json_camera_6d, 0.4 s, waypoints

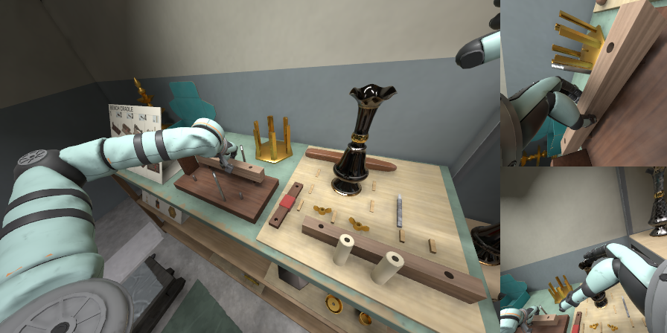R 152 -87 99, -51 -11 86, 72 -60 35, 81, tips 13 -10 103, 18 89 104, 3 90 105. L -80 -13 579, -21 59 78, -51 61 -60, 23, tips 11 -21 104, 17 -56 105, 4 -57 105. Base. Head 33 24. Camera 1229, -16 -76 -63
{"right": {"position": [0.152, -0.087, 0.099], "rotation": [-0.473, -0.795, -0.380, 0.721, -0.597, 0.353], "gripper": 0.081, "thumb": [0.013, -0.010, 0.103], "index": [0.018, 0.089, 0.104], "middle": [0.003, 0.090, 0.105]}, "left": {"position": [-0.080, -0.013, 0.579], "rotation": [0.831, 0.526, -0.177, -0.515, 0.610, -0.603], "gripper": 0.023, "thumb": [0.011, -0.021, 0.104], "index": [0.017, -0.056, 0.105], "middle": [0.004, -0.057, 0.105]}, "base": [0.000, 0.000, 0.000], "head": [0.575, 0.426]}

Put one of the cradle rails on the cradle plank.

{"right": {"position": [0.152, -0.087, 0.099], "rotation": [-0.472, -0.795, -0.380, 0.721, -0.597, 0.353], "gripper": 0.081, "thumb": [0.013, -0.010, 0.103], "index": [0.018, 0.089, 0.104], "middle": [0.003, 0.090, 0.105]}, "left": {"position": [-0.079, -0.009, 0.582], "rotation": [0.831, 0.527, -0.177, -0.515, 0.610, -0.603], "gripper": 0.009, "thumb": [0.014, -0.045, 0.096], "index": [0.017, -0.041, 0.100], "middle": [0.003, -0.048, 0.102]}, "base": [0.000, 0.000, 0.000], "head": [0.575, 0.426]}
